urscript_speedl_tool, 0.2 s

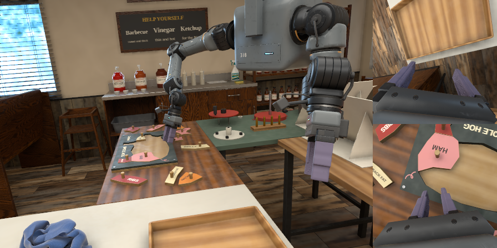R -121 400 1218, -30 93 -22, -60 0 80, 32. L 250 254 489, -22 93 -29, 29 35 89, 94. Base. Camera 487, -2 26 97, 100 7 0

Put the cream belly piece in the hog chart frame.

speedl(in_tool([-0.158, -0.037, -0.065, 0.29, 0.02, -0.65]), a=5) # right
rq_move(169) # right
speedl(in_tool([0.000, 0.000, 0.000, 0.00, 0.00, 0.00]), a=5) # left
rq_move(0) # left
set_base([0.000, 0.000, 0.00])
